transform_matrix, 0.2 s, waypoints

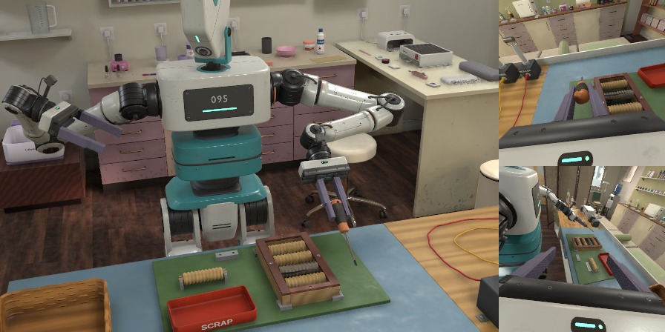R 265 -317 353, 32 86 -40, 94 -32 7, 128. L 483 249 163, 86 2 -52, 2 -100 0, 30. Base. Camera 1748 -248 927, -89 18 -42, 21 98 -3
right matrix: 0.067 0.944 0.323 0.265 0.403 -0.321 0.857 -0.317 0.913 0.073 -0.402 0.353; gripper: 0.128
left matrix: 0.518 0.019 0.855 0.483 0.009 -1.000 0.017 0.249 0.855 -0.001 -0.518 0.163; gripper: 0.030
base: 0.000 0.000 0.000

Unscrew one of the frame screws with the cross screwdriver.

right matrix: 0.067 0.943 0.325 0.265 0.403 -0.323 0.856 -0.317 0.913 0.074 -0.402 0.353
left matrix: 0.648 0.027 0.761 0.485 0.015 -1.000 0.023 0.239 0.762 -0.004 -0.648 0.180; gripper: 0.000
